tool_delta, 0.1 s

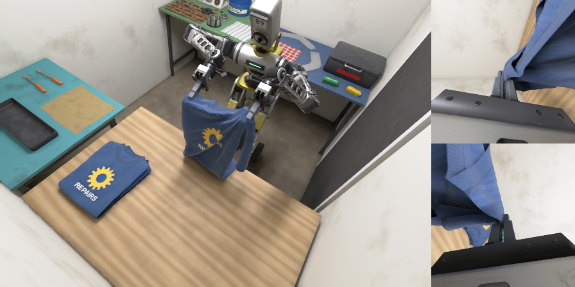R -45 646 715, -46 34 -82, -16 -94 -30, 5. L 174 608 579, -50 35 -79, 19 94 29, 3. Base. Camera 1841, 7 80 60, 100 -8 0

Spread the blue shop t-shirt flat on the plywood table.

R484497489500497502502 L518501496501503501497 B507500514
